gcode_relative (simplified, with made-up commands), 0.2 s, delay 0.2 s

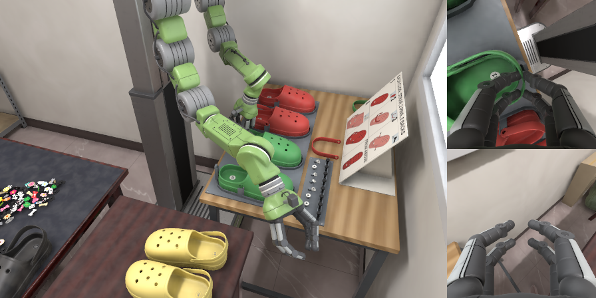R 580 -586 202, 63 -48 -61, -65 -76 -8, 21, tips 18 -19 147, 18 19 147, -18 19 147, -18 -19 147. L 247 -42 82, -26 -1 -97, -89 40 23, 0, tips 19 8 146, 18 -7 146, -18 -7 146, -18 9 146. Base. Camera 565 -1046 898, -27 70 -66, 94 34 -3

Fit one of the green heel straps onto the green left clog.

T1 G91 G1 X0.0 Y0.0 Z0.0 A0.0 B0.0 C0.0 S21.7
T2 G91 G1 X0.0 Y0.0 Z0.0 A0.0 B0.0 C0.0 S4.9
T2 M100 (thumb) 0.0 5.1 0.2
T2 M100 (index) 0.0 -5.9 0.7
T2 M100 (middle) 0.0 -5.7 0.6
T2 M100 (ring) 0.0 5.6 0.7
